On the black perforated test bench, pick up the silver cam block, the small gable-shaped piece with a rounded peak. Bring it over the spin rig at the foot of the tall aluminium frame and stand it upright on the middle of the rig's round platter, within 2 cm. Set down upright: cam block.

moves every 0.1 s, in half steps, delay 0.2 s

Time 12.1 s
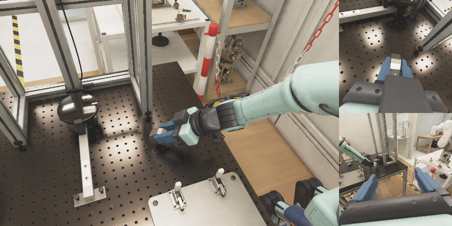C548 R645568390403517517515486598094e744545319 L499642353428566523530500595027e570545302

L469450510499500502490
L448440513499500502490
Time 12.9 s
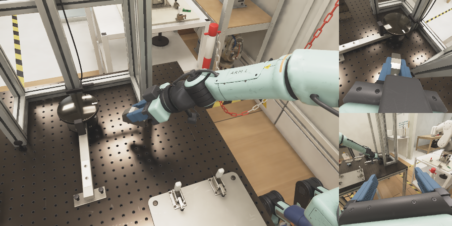C548 R645568390403517517515486598094e744545319 L480626358429566524532500595023e569546302

L381478536502506501500
L380490537502506501500
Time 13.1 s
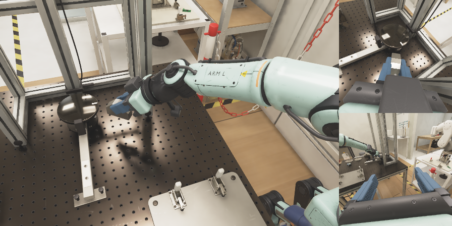C548 R645568390403517517515486598094e744545319 L466621362429566526534500594023e561552301

L392502533499506502500
L408510526
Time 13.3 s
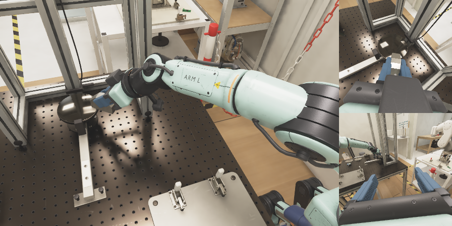C548 R645568390403517517515486598094e744545319 L458619365430566527536500593023e553561300

L430512522499502502500
L450510514
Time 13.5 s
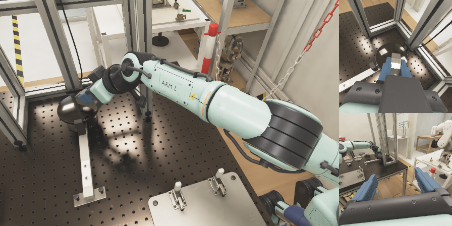C548 R645568390403517517515486598094e744545319 L447619368431566529538499593023e546572304

L474506508
L489502502
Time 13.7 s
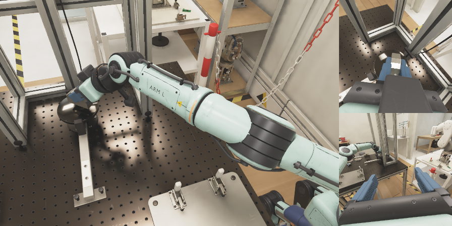C548 R645568390403517517515486598094e744545319 L439621370431566529539500592023e542582309

hold
hold
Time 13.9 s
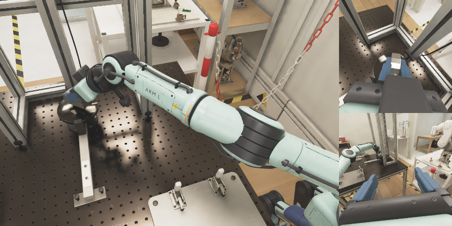C548 R645568390403517517515486598094e744545319 L437621371431566529539500592023e541587313

hold
L502508501
L502516501
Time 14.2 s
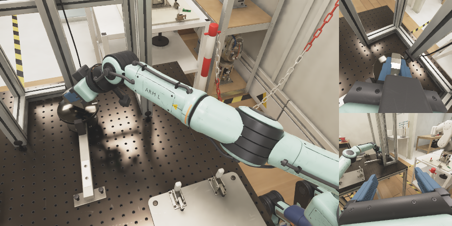C548 R645568390403517517515486598094e744545319 L437621371430566529539500592023e541587314

L500520500
L500514500
